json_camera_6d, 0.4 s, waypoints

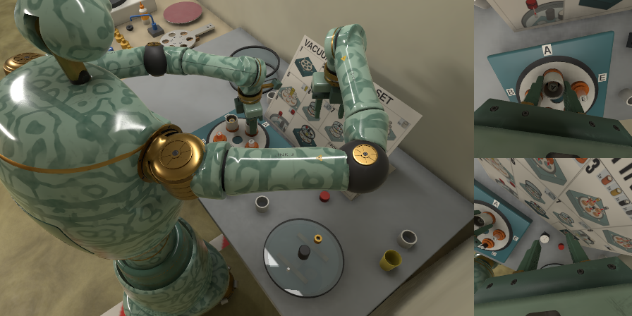R 245 -120 848, 6 58 81, 100 2 -9, 50. L 45 -104 1002, 6 58 81, 20 79 -58, 38. Base. Camera 842, -6 -58 -81
{"right": {"position": [0.245, -0.120, 0.848], "rotation": [0.071, -0.813, 0.579, 0.995, 0.020, -0.094], "gripper": 0.050}, "left": {"position": [0.045, -0.104, 1.002], "rotation": [0.978, -0.196, 0.064, 0.197, 0.791, -0.579], "gripper": 0.038}, "base": [0.000, 0.000, 0.000]}

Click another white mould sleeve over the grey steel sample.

{"right": {"position": [0.245, -0.120, 0.848], "rotation": [0.072, -0.812, 0.579, 0.995, 0.020, -0.094], "gripper": 0.050}, "left": {"position": [0.045, -0.102, 1.004], "rotation": [0.978, -0.196, 0.063, 0.196, 0.791, -0.579], "gripper": 0.027}, "base": [0.000, 0.000, 0.000]}
